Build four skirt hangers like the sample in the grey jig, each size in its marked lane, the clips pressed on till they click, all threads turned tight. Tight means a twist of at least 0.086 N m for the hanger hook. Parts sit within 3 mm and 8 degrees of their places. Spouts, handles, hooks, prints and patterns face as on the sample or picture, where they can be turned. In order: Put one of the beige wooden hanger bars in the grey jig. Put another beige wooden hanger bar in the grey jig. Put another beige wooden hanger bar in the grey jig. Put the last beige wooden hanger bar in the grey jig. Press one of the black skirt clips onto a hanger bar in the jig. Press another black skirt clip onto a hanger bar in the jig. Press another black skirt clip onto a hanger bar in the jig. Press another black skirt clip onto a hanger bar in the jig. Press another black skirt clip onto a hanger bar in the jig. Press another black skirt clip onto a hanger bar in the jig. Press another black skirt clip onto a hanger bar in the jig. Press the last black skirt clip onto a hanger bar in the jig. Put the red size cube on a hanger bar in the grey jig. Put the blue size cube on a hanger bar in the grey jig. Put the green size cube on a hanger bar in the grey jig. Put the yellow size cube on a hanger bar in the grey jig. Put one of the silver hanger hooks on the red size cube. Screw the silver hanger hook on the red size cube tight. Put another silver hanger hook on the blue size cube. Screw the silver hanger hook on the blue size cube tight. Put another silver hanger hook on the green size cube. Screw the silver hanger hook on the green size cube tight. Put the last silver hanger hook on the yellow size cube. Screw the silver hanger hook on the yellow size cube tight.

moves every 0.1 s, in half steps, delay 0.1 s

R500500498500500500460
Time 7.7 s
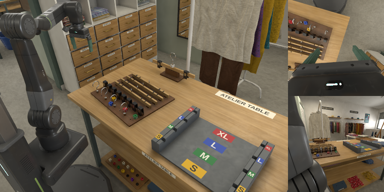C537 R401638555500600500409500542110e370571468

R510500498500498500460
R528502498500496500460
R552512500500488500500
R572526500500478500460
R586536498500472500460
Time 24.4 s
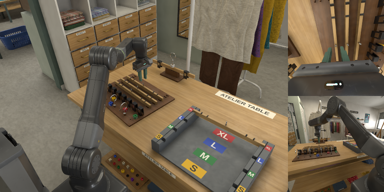C537 R487688547501600500424500435028e450608465

R502498496
R504498494
hold
hold
hold
R500512498
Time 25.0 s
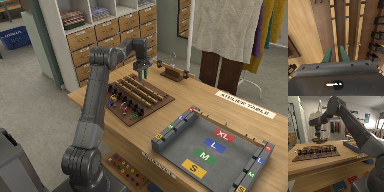C537 R488688546500600500424500435028e450607464

R500530498
R500544500
R500550498
R500548498
R500536498
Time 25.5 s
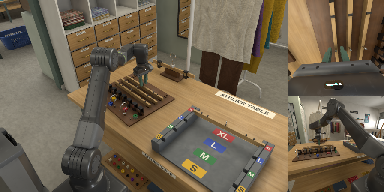C537 R488699546500600499424500435028e451610466

R500528496
R500522496
R500510498
hold
R500498498502500502472
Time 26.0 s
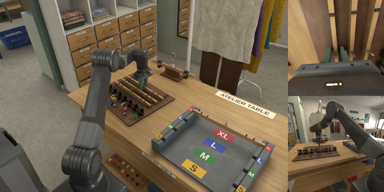C537 R488705546500600500424500435028e451612468

hold
hold
hold
hold
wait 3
R502478498
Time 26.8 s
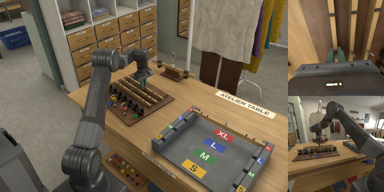C537 R488705546500600500424500435011e451612468

R502454496
R510430484500498498500
R520418468
R536428446500498500500
R548448428
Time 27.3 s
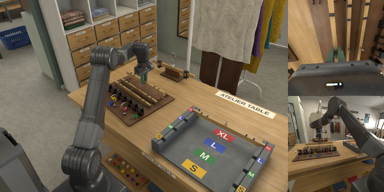C537 R490691543501600500424501434011e451606463

R556468418500498502500
R558484414
R560494412500498500500
R560496412
R560496412498498498500
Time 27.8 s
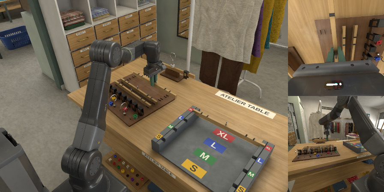C537 R505684521499600501426500433011e457594448

R560496412
R560496412500498500500
R560496412
R560496412500498500500
R560496412
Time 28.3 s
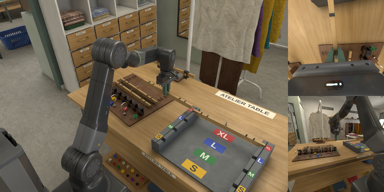C537 R522683497500600501427500432011e463588435

R558496412500498500500
R558496412
R560496414498498498500
R560498414
R558496412500498500500
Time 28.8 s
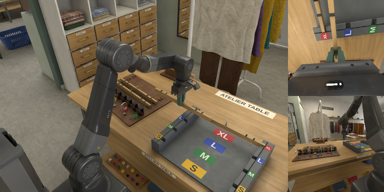C537 R539683473500600500428500430011e470586425

R558496412500498500500
R558496414
R558498414500498498500
R558498414
R556498416498498500500
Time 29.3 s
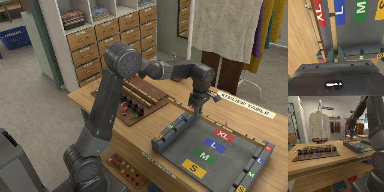C537 R556683449500600501430500429011e478586416

R552500424498498500500
R546504432
R536508444500498498500
R526512458
R516514474
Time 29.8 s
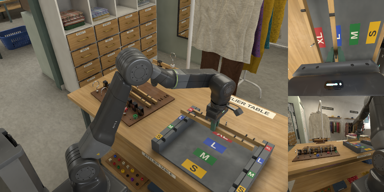C537 R570684428500600500431500428011e487589410

R508514486500500500500
R502510494
hold
hold
R496496500
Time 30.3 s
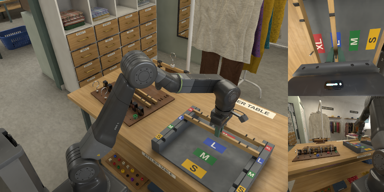C537 R573687425500600500431500427011e490591409

hold
hold
R496498502
R494498504
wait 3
R498506498
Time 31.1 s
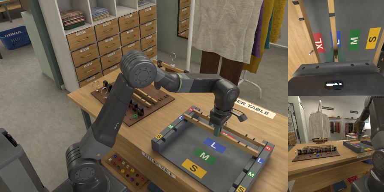C537 R572687425500600500431500427011e489591409

R498514498
R498518498
R498518498
R498518500
R498516500
